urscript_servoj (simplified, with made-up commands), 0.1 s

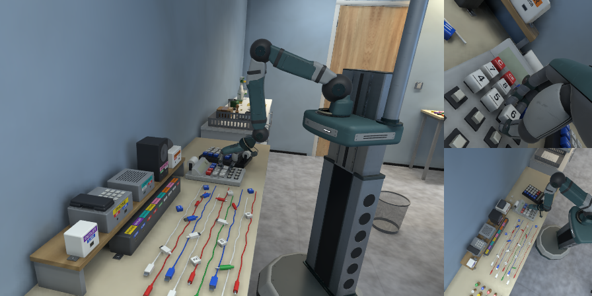R joints 32 62 129 -60 -11, 441 -225 851, 13 -22 -97, 90 -37 20, 19, tips 15 26 125, 23 61 126, 6 59 126. Torso joints 776. Base. Camera 846 963 1373, -29 -90 -32, -96 29 5
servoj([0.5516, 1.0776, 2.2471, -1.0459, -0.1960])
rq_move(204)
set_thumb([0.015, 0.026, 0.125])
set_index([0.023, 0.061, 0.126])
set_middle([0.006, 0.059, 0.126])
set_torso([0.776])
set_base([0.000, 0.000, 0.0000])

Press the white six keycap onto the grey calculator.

servoj([0.5500, 1.0887, 2.2524, -1.0817, -0.1959])
rq_move(200)
set_thumb([0.015, 0.024, 0.125])
set_index([0.023, 0.063, 0.126])
set_middle([0.006, 0.061, 0.126])
set_base([0.000, 0.000, -0.0003])
